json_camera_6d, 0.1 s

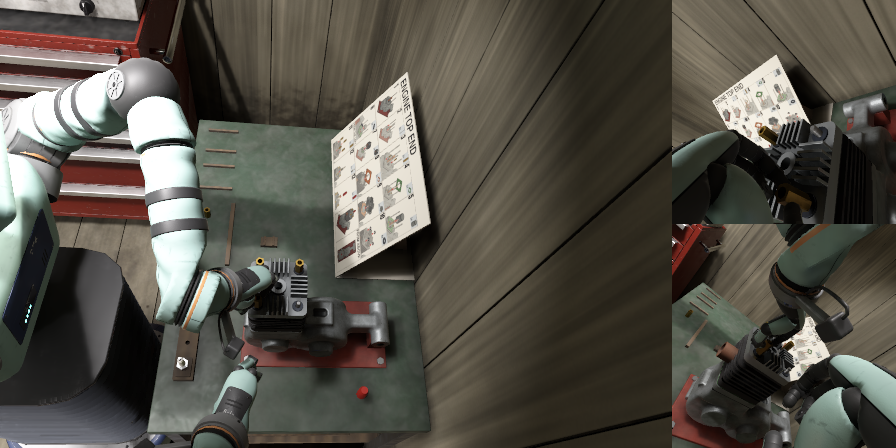R -133 239 678, -6 34 94, 37 -87 33, 14, tips 14 20 91, 14 58 92, 6 36 62. L -131 125 792, -10 48 87, -66 62 -42, 6, tips 13 -25 91, 15 -49 93, 6 -37 62. Base. Camera 1797, 13 -51 -85
{"right": {"position": [-0.133, 0.239, 0.678], "rotation": [-0.928, -0.366, 0.074, 0.369, -0.868, 0.333], "gripper": 0.014, "thumb": [0.014, 0.020, 0.091], "index": [0.014, 0.058, 0.092], "middle": [0.006, 0.036, 0.062]}, "left": {"position": [-0.131, 0.125, 0.792], "rotation": [0.745, 0.618, -0.252, -0.660, 0.623, -0.420], "gripper": 0.006, "thumb": [0.013, -0.025, 0.091], "index": [0.015, -0.049, 0.093], "middle": [0.006, -0.037, 0.062]}, "base": [0.000, 0.000, 0.000]}

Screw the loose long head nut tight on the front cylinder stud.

{"right": {"position": [-0.132, 0.240, 0.678], "rotation": [-0.928, -0.366, 0.074, 0.369, -0.868, 0.332], "gripper": 0.014, "thumb": [0.014, 0.020, 0.091], "index": [0.014, 0.058, 0.092], "middle": [0.006, 0.036, 0.062]}, "left": {"position": [-0.130, 0.126, 0.790], "rotation": [0.816, 0.542, -0.199, -0.568, 0.693, -0.444], "gripper": 0.000, "thumb": [0.015, -0.030, 0.088], "index": [0.016, -0.045, 0.090], "middle": [0.006, -0.037, 0.061]}, "base": [0.000, 0.000, 0.000]}
